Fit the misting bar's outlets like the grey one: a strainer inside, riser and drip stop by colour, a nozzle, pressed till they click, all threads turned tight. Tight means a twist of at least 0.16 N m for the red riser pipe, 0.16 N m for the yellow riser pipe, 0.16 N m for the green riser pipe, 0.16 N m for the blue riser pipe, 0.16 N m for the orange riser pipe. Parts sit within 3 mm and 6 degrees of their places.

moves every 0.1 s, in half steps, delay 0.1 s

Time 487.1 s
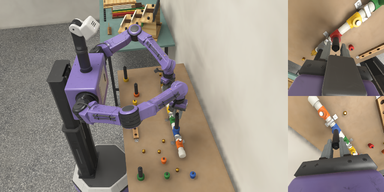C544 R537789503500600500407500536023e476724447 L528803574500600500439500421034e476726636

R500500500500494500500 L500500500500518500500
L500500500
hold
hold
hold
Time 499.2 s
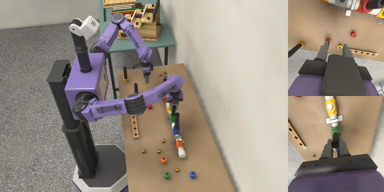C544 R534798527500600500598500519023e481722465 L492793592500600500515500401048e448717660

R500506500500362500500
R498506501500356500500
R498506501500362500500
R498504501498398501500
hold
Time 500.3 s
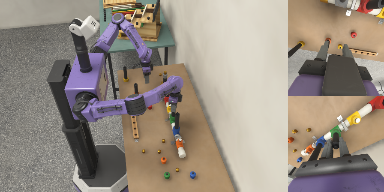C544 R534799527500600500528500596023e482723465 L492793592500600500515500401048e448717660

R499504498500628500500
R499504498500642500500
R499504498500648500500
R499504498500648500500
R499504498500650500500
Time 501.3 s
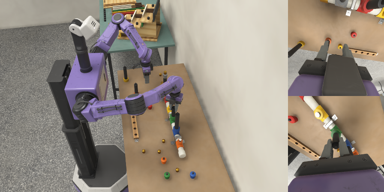C544 R534799527500600500589500454023e481723465 L492793592500600500515500401048e448718660

R499504498500650500500
R499504498500648500500
R499504498500648500500
R499504498500648500500
R499504498500650500500
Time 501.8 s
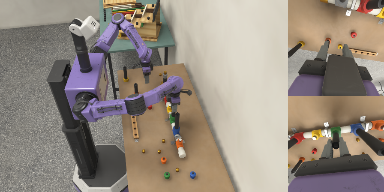C544 R534799527500600500507500400023e482723465 L492793592500600500515500401048e448718660

R499504498500650500500
R499504498500650500500
R499504498500650500500
R499504498500648500500
R499504498500648500500
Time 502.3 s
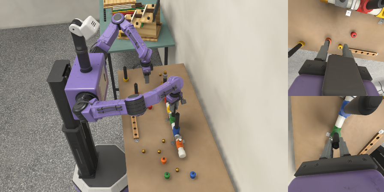C544 R534799527500600500419500442023e482723465 L492793592500600500515500401048e448718660

R499504498500648500500e499494502
R499504498500642500500
R499504498500604500500
R499504498500552500511
R499504498500480500500
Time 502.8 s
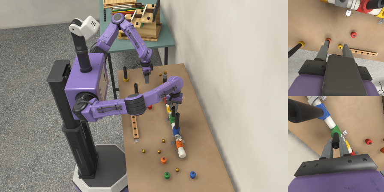C544 R534799527500600500406500533023e481723465 L492793592500600500515500401048e448718660

R499502498500420500500
R500498500500380500500
R500498500500362500500
R500500500500358500500
R500500500500356500500
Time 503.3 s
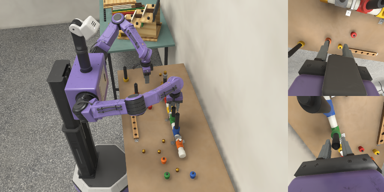C544 R534800527500600500401500488034e482723465 L492793592500600500515500401048e448718660

R500500500500356500500
R500500500500354500500
R500500500500354500500
R500500500500354500500
R500500500500354500500
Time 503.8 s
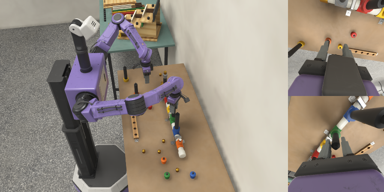C544 R534800527500600500457500410034e482723465 L492793592500600500515500401048e448718660

R500500500502356499500
R500500500502356499500
R500498500502356499500
R500498500500354500500
R500500500500354500500
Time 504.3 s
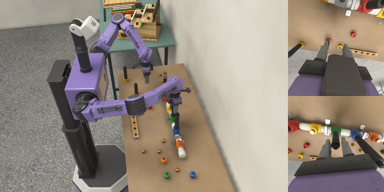C544 R534800527500600500554500416034e482724465 L492793592500600500515500401048e448718660

R500500500500354500500
R500500500500354500500
R500500500500354500500
R500500500500356500500
R500500500500356500500
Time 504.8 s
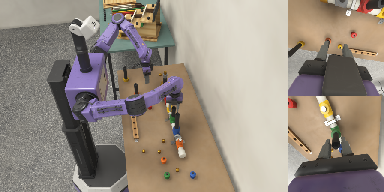C544 R534800527500600500600500501034e482724465 L492793592500600500515500401048e448718660

R500500500500356500500
R500500500500354500500
R498500501500362500500
R498500499500400500500
R499500498500450500466
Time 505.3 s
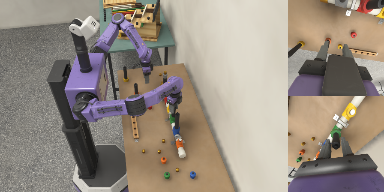C544 R534800527500600500553500585034e482724465 L492793592500600500515500401048e448718660

R500500500500522500500
R500500500500582500500
R499500498500622500500e499494502
R499500498500640500500
R499500498500644500500
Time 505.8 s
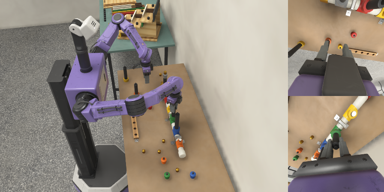C544 R534800527500600500562500578023e482724465 L492793592500600500515500401048e448718660

R499500498500646500500
R499500498500646500500
R499500498500646500500
R499500498500646500500
R499500498500646500500
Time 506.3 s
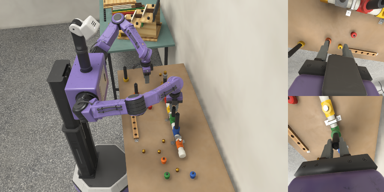C544 R534800527500600500599500489023e482723465 L492793592500600500515500401048e448717660

R499500498500646500500
R499500498500646500500
R499500498500646500500
R499500498500644500500
R499500498500644500500e498496501
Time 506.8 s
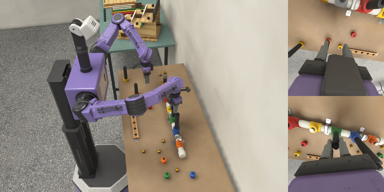C544 R534800527500600500543500410023e482724465 L492793592500600500515500401048e448717660

R499500498500646500500
R499500498500646500500
R499500498500646500500
R499500498500646500500
R499500498500646500500
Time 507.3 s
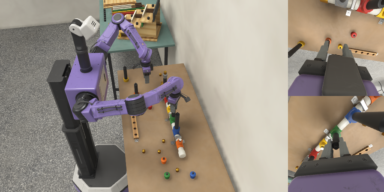C544 R534800527500600500447500415023e482723465 L492793592500600500515500401048e448718660

R499500498500646500500
R499500498500644500500
R499500498500644500500
R499500498500638500500
R499500498500602500500
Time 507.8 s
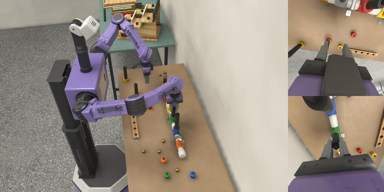C544 R534800527500600500400500500023e482724465 L492793592500600500515500401048e448718660

hold
hold
hold
hold
hold
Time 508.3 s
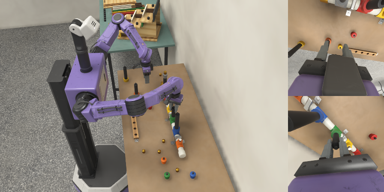C544 R534801527500600500410500543023e482724465 L492793592500600500515500401048e448718660

R499500498500456500511
R499500498500410500500
R500500500500372500500
R500500500500360500500
R501500502499356498500
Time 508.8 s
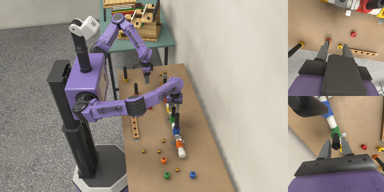C544 R534801527500600500400500498034e482724465 L492793592500600500515500401048e448718660

R500500500499356498500
R500500500499354498500
R500498500500354500500
R498500501500354500500
R498500501500356500500
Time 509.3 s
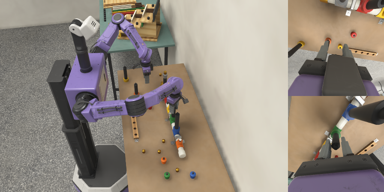C544 R534800527500600500449500414034e482724465 L492793592500600500515500401048e448718660

R500500500500356500500
R500500500500356500500
R500500500500354500500
R500500500500354500500e499494504
R500500500500354500500
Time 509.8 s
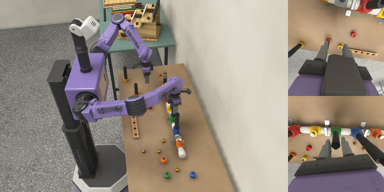C544 R534801527500600500545500411034e482724465 L492793592500600500515500401048e448718660

R500498500500354500500
R500498500500356500500
R499498498500356500500
R499500498500356500500
R500500500500354500500
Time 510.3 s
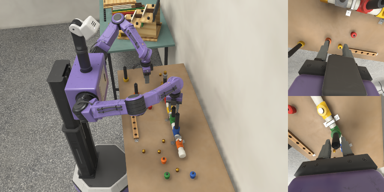C544 R534800527500600500600500491034e482723465 L492793592500600500515500401048e448718660

R500500500500354500500
R500500500500354500500
R500500500500354500500
R500500500500362500500
R500500500500400500500
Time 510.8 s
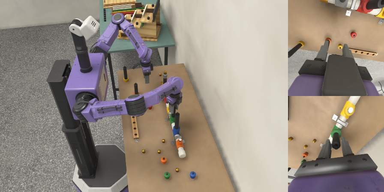C544 R534801527500600500560500580034e482724465 L492793592500600500515500401048e448718660

R500500500500452500466
R498500501500524500500
R498500499500582500500
R498500499500622500500
R498500499500638500500
